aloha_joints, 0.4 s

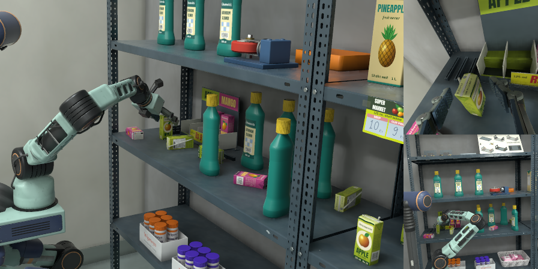R joints 82 55 113 121 -71 36 31, 560 78 81, 71 43 -57, 49 -87 -5, 76. Torso joints 42. Base. Camera -351 -1632 532, 52 82 -25, 85 -53 3
[1.423, 0.957, 1.978, 2.116, -1.232, 0.632, 0.533, 0.55, 0.042, 0.000, 0.000, 0.000]

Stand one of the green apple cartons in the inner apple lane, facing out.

[1.305, 1.276, 2.006, 1.968, -1.041, 0.818, -0.008, 0.55, 0.042, 0.000, 0.000, 0.000]
